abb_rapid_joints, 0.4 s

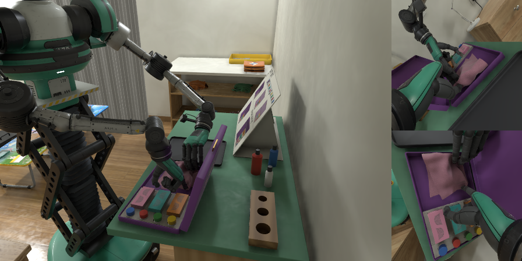R joints 59 13 -77 57 64 -68 -14, 500 -45 837, -26 -39 -89, 48 75 -46, 26, tips 48 49 115, 32 140 101, 5 40 64, -10 38 58, -21 38 54. L joints 39 36 -55 62 118 -54 -104, 501 128 830, 19 -34 -92, -1 94 -35, 0, tips 16 -41 123, 21 -56 125, 4 -55 125, -13 -51 121, -28 -53 109. Torso joints 368. Base. Camera 934 -516 1358, -48 76 -45, 85 53 -2
T_ROB_R: MoveAbsJ [59.5,12.9,-77.3,57.4,63.7,-68.4,-13.7], vmax, fine, tool0;
T_ROB_R: g_MoveTo 26.4;
T_ROB_R: Set_thumb [48.0,48.6,115.1];
T_ROB_R: Set_index [32.1,139.7,101.1];
T_ROB_R: Set_middle [5.5,40.4,64.1];
T_ROB_R: Set_ring [-10.1,37.9,58.5];
T_ROB_R: Set_little [-21.1,37.6,54.5];
T_ROB_L: MoveAbsJ [38.9,35.6,-55.4,61.6,118.5,-54.4,-104.3], vmax, fine, tool0;
T_ROB_L: g_MoveTo 0.0;
T_ROB_L: Set_thumb [15.9,-40.9,122.8];
T_ROB_L: Set_index [21.0,-55.5,124.6];
T_ROB_L: Set_middle [3.9,-55.2,124.7];
T_ROB_L: Set_ring [-12.6,-51.2,121.3];
T_ROB_L: Set_little [-28.0,-53.3,109.0];
Set_torso [367.8];
Set_base [0.0,0.0,0.0];

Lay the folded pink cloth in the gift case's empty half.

T_ROB_R: MoveAbsJ [59.7,11.9,-77.8,55.9,63.4,-68.9,-13.5], vmax, fine, tool0;
T_ROB_R: g_MoveTo 25.9;
T_ROB_R: Set_thumb [48.1,48.7,115.1];
T_ROB_R: Set_index [31.1,138.7,102.1];
T_ROB_R: Set_middle [5.5,40.2,64.4];
T_ROB_R: Set_ring [-10.3,37.6,58.7];
T_ROB_R: Set_little [-20.5,37.2,54.7];
T_ROB_L: MoveAbsJ [39.1,35.2,-55.3,60.7,118.6,-54.8,-104.8], vmax, fine, tool0;
T_ROB_L: Set_thumb [15.9,-41.9,122.8];
T_ROB_L: Set_index [21.0,-54.5,124.7];
T_ROB_L: Set_middle [4.9,-55.2,124.7];
T_ROB_L: Set_ring [-12.6,-53.2,121.3];
T_ROB_L: Set_little [-28.0,-54.3,109.0];
Set_base [0.0,0.1,0.0];
